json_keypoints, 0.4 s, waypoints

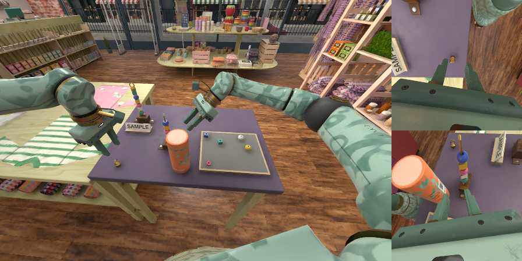R 515 -81 1113, -8 71 -70, 99 12 1, 33. L 460 198 1114, -1 0 -100, -87 49 1, 38. Base. Camera 118 -19 1471, 70 -16 -70, -23 -97 0
{"right": {"points": [525.6, -166.6, 1197.0, 489.0, -84.5, 1113.1, 541.9, -77.9, 1113.5]}, "left": {"points": [461.7, 198.4, 1234.1, 435.3, 212.3, 1114.4, 485.7, 183.7, 1113.9]}, "base": [0.0, 0.0, 0.000]}

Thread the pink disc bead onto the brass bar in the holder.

{"right": {"points": [414.9, -217.7, 1110.7, 379.6, -136.0, 1026.3, 429.5, -129.6, 1026.7]}, "left": {"points": [461.4, 198.5, 1234.3, 435.0, 212.5, 1114.5, 485.4, 183.8, 1114.1]}, "base": [-0.1, 0.1, 0.000]}
